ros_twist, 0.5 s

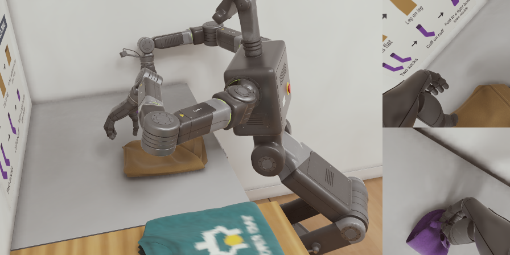R 554 -188 841, -25 75 -62, 20 -58 -79, 0, tips 18 50 120, 25 60 126, 3 53 124, -13 51 121, -28 53 109. L 443 258 932, 0 0 -100, -96 -27 0, 56, tips 15 -11 124, 21 -83 125, 4 -83 125, -13 -83 122, -28 -85 109. Base. Camera -231 1507 1746, 28 -82 -50, -95 -30 -5

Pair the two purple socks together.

right_twist: {linear: {x: 0.003, y: -0.006, z: 0.001}, angular: {x: -0.04, y: -0.02, z: 0.00}}
right_gripper: {position: 0.014}
right_thumb: {thumb_x: -0.008, thumb_y: -0.078, thumb_z: 0.030}
right_index: {index_x: 0.002, index_y: 0.043, index_z: 0.016}
right_middle: {middle_x: 0.000, middle_y: 0.028, middle_z: 0.009}
right_ring: {ring_x: 0.000, ring_y: 0.021, ring_z: 0.000}
right_little: {little_x: 0.000, little_y: 0.020, little_z: 0.002}
left_twist: {linear: {x: 0.000, y: 0.000, z: 0.000}, angular: {x: 0.00, y: 0.00, z: 0.00}}
left_gripper: {position: 0.056}
left_thumb: {thumb_x: 0.000, thumb_y: 0.000, thumb_z: 0.000}
left_index: {index_x: 0.000, index_y: 0.000, index_z: 0.000}
left_middle: {middle_x: 0.000, middle_y: 0.000, middle_z: 0.000}
left_ring: {ring_x: 0.000, ring_y: 0.000, ring_z: 0.000}
left_little: {little_x: 0.000, little_y: 0.000, little_z: 0.000}
cmd_vel: {linear: {x: 0.000, y: 0.000}, angular: {z: 0.000}}
